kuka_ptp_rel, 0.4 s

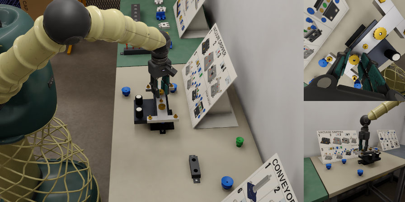R joints 135 16 44 110 -52 -54 121, 656 8 134, 0 0 -100, -84 -54 0, 33. Torso joints 593. Camera 728 -1095 1017, -7 76 -65, 100 7 -3

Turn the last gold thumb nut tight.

PTP_REL {A1 -6.10, A2 4.87, A3 7.83, A4 -0.06, A5 -7.80, A6 -6.78, A7 -43.52}
